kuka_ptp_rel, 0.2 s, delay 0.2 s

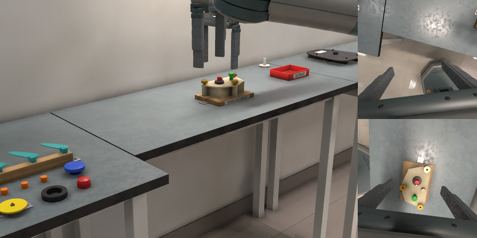R joints 96 24 -91 83 -85 92 -7, 679 -109 131, 0 0 -100, 91 -40 0, 128. L joints 105 48 -87 108 104 -100 62, 559 259 229, 0 0 -100, 0 -100 0, 128. Torso joints 564. Camera 91 1384 491, 42 -85 -33, -90 -44 -1

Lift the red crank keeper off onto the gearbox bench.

R: PTP_REL {A1 -1.12, A2 0.24, A3 -0.46, A4 0.73, A5 -1.14, A6 -1.07, A7 -0.05}
R: GRIP(79.2)
